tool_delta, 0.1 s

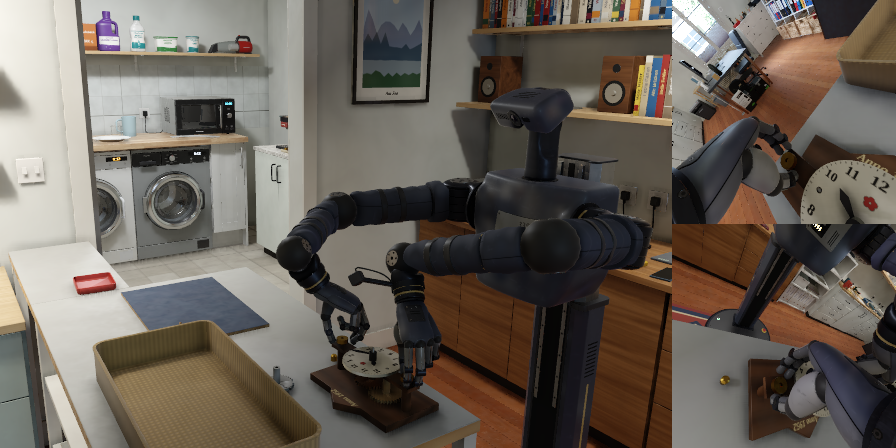R 23 574 1237, 0 100 -1, 100 0 7, 30, tips 15 24 125, 24 70 126, 7 69 125, -10 40 66, -22 39 60. L 144 574 1072, 0 100 0, -18 0 98, 31, tips 15 -23 125, 24 -69 125, 6 -70 125, -10 -40 66, -22 -39 60. Base. Camera 666, 0 25 97, 100 -1 0

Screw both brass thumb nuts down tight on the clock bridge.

R501500501501501500489t500506500i500494500m500496500r500500500l500500500 L500499501500500500488t500493499i499505500m500505500r500500500l500500500 B500500500
